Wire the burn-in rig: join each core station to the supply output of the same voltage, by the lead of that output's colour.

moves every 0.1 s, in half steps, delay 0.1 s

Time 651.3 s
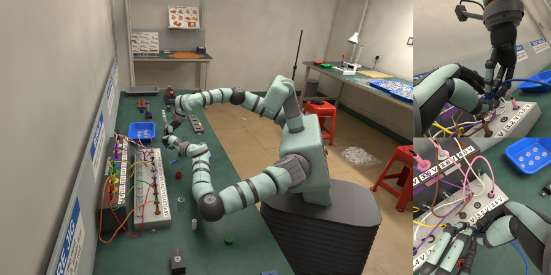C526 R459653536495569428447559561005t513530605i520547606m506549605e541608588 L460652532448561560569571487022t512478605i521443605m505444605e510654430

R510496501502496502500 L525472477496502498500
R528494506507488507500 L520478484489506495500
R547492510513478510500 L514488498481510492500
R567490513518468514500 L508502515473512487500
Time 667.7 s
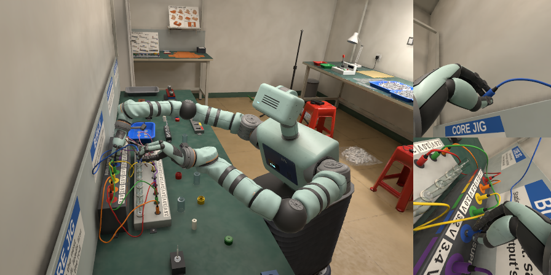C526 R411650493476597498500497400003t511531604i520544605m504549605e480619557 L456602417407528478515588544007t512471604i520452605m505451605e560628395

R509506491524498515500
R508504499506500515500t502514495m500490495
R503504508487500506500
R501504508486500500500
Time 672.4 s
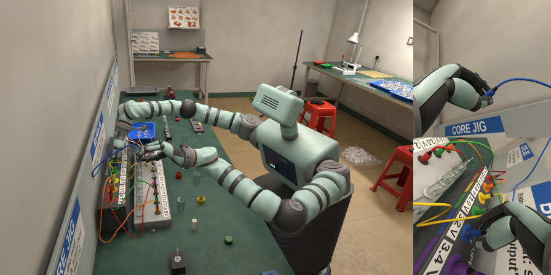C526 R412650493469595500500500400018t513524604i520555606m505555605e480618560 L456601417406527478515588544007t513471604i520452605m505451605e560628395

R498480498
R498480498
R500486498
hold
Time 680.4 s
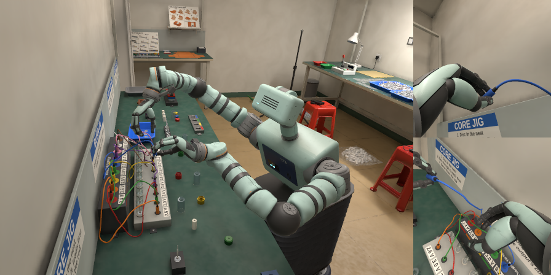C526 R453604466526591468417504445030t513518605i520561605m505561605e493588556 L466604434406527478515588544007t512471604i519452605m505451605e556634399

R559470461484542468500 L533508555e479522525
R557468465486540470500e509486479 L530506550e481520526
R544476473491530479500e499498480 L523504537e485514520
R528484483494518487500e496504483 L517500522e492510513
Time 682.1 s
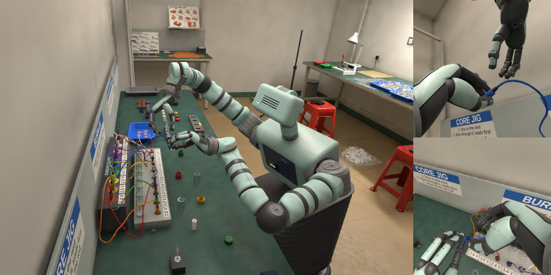C526 R468597455533577446406524477030t513518605i520561605m505561605e495584553 L474607447407528478515588544007t512471604i519452605m505451605e552639405

R507506495500498498500
R509514489498498498500
R512522483498496498500
R514526482
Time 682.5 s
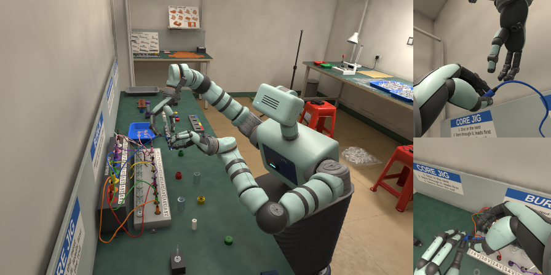C526 R469600454535577446406525475030t513518605i520561605m505561605e494585552 L474607447406528478515588544007t512471604i519452605m505451605e552639405

R514524482500498498500
R512518485
R509510491
R504504497
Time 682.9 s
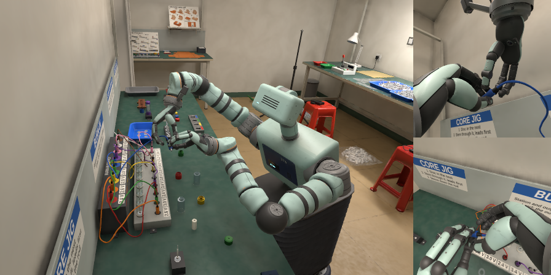C526 R471605450536576447407526474030t513518605i520561605m505561605e493586551 L474607447407528478515588544007t512471604i519452605m505451605e552639405

hold
hold
R504496501t500503500i500498500m500497500
Rt500506500i500496500m500495500
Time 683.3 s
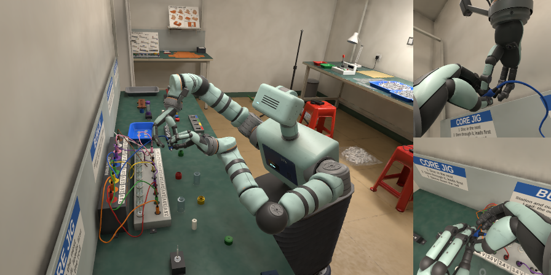C526 R471606450536576447407526474029t513519605i520560605m505560605e493586550 L474607447406528478515588544007t512471604i519452605m505451605e552639405

hold
Rt500505500i500496500m500495500
Rt500504500i500496500m500495500
Rt500504500i500496500m500495500
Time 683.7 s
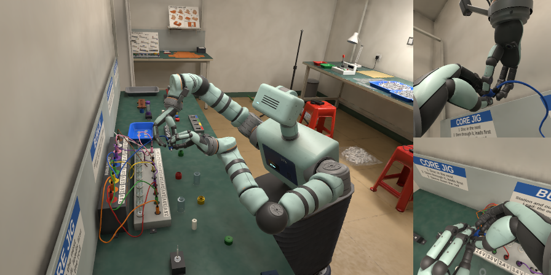C526 R471606450536576447407526474017t513525605i520555605m505554605e493586550 L474607447406528478515588544007t512471604i519452605m505451605e552639405

Rt500504500i500496500m500495500
Rt500505500i500496500m500495500
Rt500505500i500496500m500495500
Rt500500499i500496500m500497500
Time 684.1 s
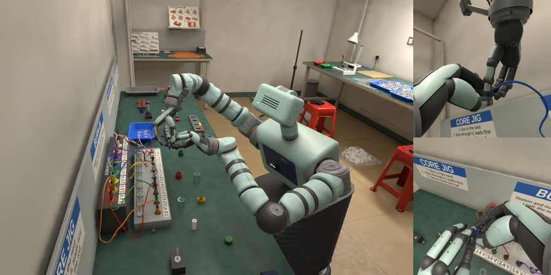C526 R471606450536576447407526474008t513529605i520550605m505549606e493586550 L474607447407528478515588544007t512471604i519452605m505451605e552639405

Rt500499499i500495500m500500499
Ri500495500
Rt500506499i500499499m500497499
Rt501511497i499498498m500495498 Lt503484495m500507497
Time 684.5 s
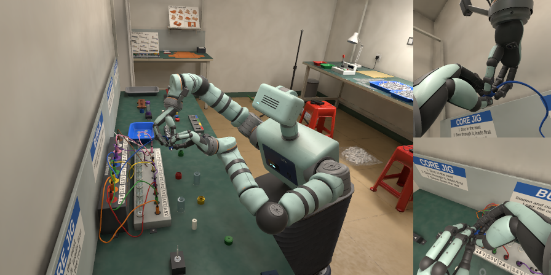C526 R471606450536576447407526474008t513528604i520548606m505548605e493586550 L474607447406527478515588544007t512471604i519452605m505451605e552639405

Rt501512497m500495498
Rt501510497i499496498m500495498
Ri499496499
hold
hold
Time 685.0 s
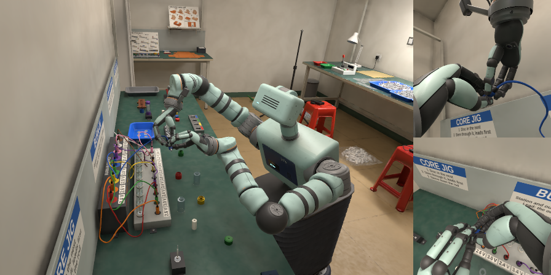C526 R471606450536576447407526474006t513530604i520549605m506548605e493586550 L474607447406527478515588544007t512471605i519452605m505451605e552639405

Lt501492497i499505498m500504498
Lt499500500i500501500m500501500
Lt500501500i500499500m500499500
Lt500501500i500498500m500498500
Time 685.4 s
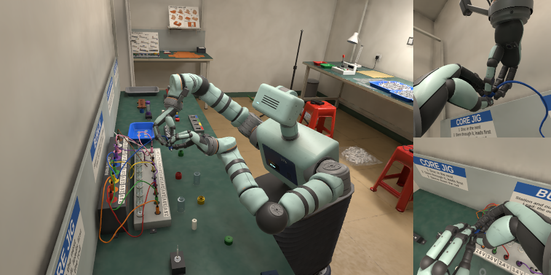C526 R471606450536576447407526474006t513530604i520549605m506548605e493586551 L474607447406527478515588544010t512473605i519451606m506450605e552639405

Lt500501500i500498500m500497500
Lt500502500i500497500m500497500
Lt501505500i500494500m500495500
hold
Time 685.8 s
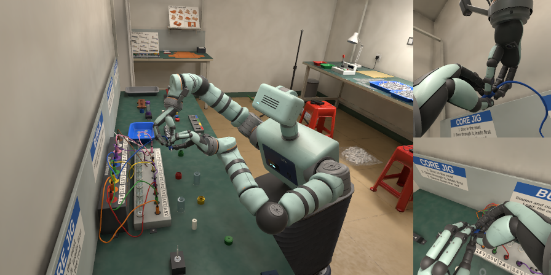C526 R471606450536576447407526474006t513530604i520549605m506548605e493586550 L474607447406527478515588544016t512475605i519447606m506446605e552639405

Lt501503500i501497500
Lt500501500
L506496501
Rt500508498m499494498 L512494502
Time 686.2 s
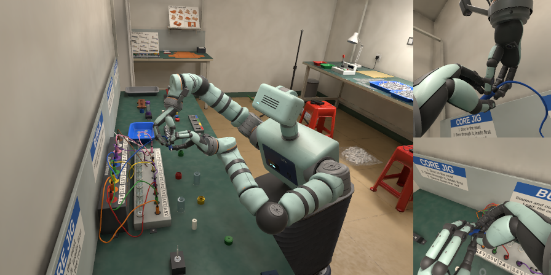C526 R471606450536576447407526474006t513530604i520549605m506548605e493586550 L474607447406527478515588544021t512478605i520444606m506444605e552639405

L522490505
R501498504500498502500 L533488506500498500500
R495504520503492506500 L539486507500500498500e502506498
R489514541506486513500 L542488505501500496500e505504493
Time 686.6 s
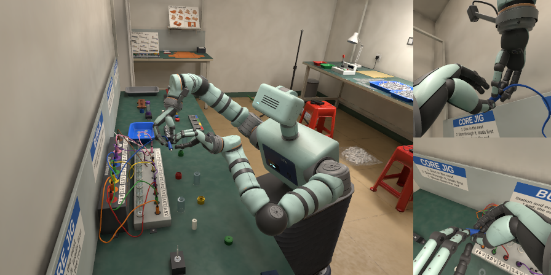C526 R471607452536578448407524471006t513529605i520548605m505547606e493587552 L480605448407528478516588544022t512478605i520444606m506444605e552641405

R482524564511478522500 L539494493501502490500e510506487
R473534585514470530500 L535504478503504480500e517510478
R468538595516464532500 L533510466503504474500e524510471
R467538599518464533500t500510497m500494497 L533512460504504470500e528506467
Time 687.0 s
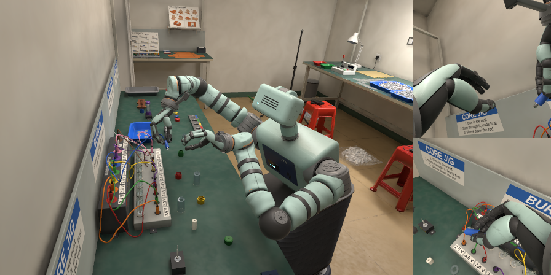C526 R464614469528588463412509453006t513529605i520548605m505547606e491594567 L488607444411541481529584545022t512478605i520444606m506444605e555643401

R469538599518464533500t500511496i500496498m500493496 L532514456502504468500
R471540599518464535500t500512496i499495498m500492496 L532514456502506468500
R469542599520464535500 L530516455504506468500
R469540599520464533500 L530516455504506466500
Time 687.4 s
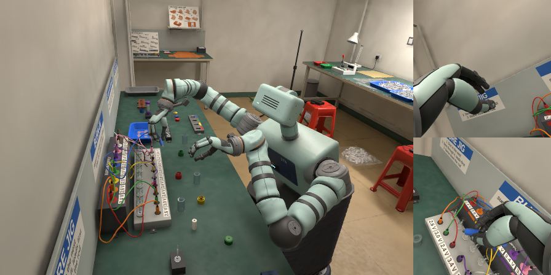C526 R456624492511598481427495432005t513530604i520548605m506547605e494602584 L495611435423562486550574545022t512478605i520444606m506444605e562644394

R469540599518464533500 L530516453502506466500e534490468
R471540599518464535500 L530516455502504468500e539486467
R471540599518464535500t500508498i500497499m499494497 L530514455504504468500e538486471
R471540599518464533500 L532514456504506466500e538488473
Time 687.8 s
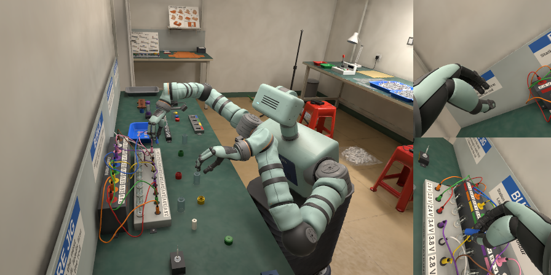C526 R448634515489599493451489414005t513530605i520548605m506547605e503609599 L501616425440579490569558544022t512478605i520444606m506444605e570641387

R471544599520464533500 L530518453504506466500
R469544599520464535500 L528518453504506466500
R475548588516468530500 L528516455502506466500
R481554568513476524500 L530516455502506468500
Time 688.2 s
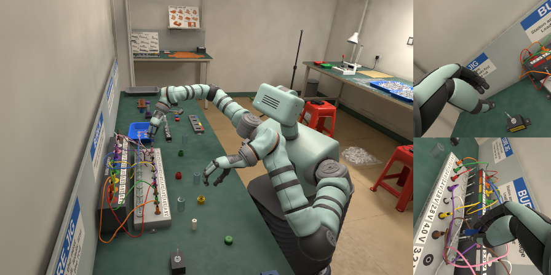C526 R441645536466594500478492403005t513529605i520548605m505547605e513612608 L508621415462592495583537541022t512478605i520444606m506444605e579637382

R488560543508484515500 L530518455504506468500
R495568520505492507500e500512502 L528518455504504466500e524490487
R501566506 L526518455502504468500
R502554500 L526518457502506470500
